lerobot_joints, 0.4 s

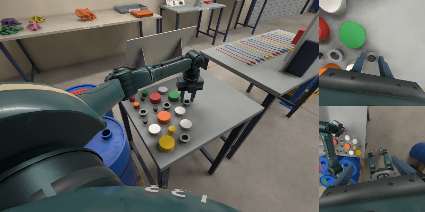R joints 151 -11 -131 49 -15 103 -135, 413 46 478, 0 0 -100, 0 -100 0, 110. L joints 64 32 -59 60 63 -93 65, 586 290 31, 0 0 -100, 70 -71 0, 39. Torso joints 417. Base. Head 40 44. Camera 92 53 499, 55 46 -69, 64 -77 0
{"right_j1.pos": 151.3, "right_j2.pos": -11.2, "right_j3.pos": -131.1, "right_j4.pos": 49.3, "right_j5.pos": -14.8, "right_j6.pos": 102.9, "right_j7.pos": -135.1, "right_grip.pos": 100, "left_j1.pos": 64.2, "left_j2.pos": 32.2, "left_j3.pos": -58.5, "left_j4.pos": 59.6, "left_j5.pos": 63.0, "left_j6.pos": -92.7, "left_j7.pos": 65.4, "left_grip.pos": 35, "t1.pos": 416.8, "forward.pos": 0.0, "left.pos": 0.0, "turn_left.pos": 0.0, "pan.pos": 40.0, "tilt.pos": 44.0}

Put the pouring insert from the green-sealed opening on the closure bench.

{"right_j1.pos": 151.3, "right_j2.pos": -11.2, "right_j3.pos": -131.1, "right_j4.pos": 49.3, "right_j5.pos": -14.8, "right_j6.pos": 102.9, "right_j7.pos": -135.1, "right_grip.pos": 100, "left_j1.pos": 64.0, "left_j2.pos": 32.2, "left_j3.pos": -58.6, "left_j4.pos": 59.7, "left_j5.pos": 63.0, "left_j6.pos": -92.5, "left_j7.pos": 65.5, "left_grip.pos": 47, "t1.pos": 416.7, "forward.pos": 0.0, "left.pos": 0.0, "turn_left.pos": 0.0, "pan.pos": 39.9, "tilt.pos": 44.0}
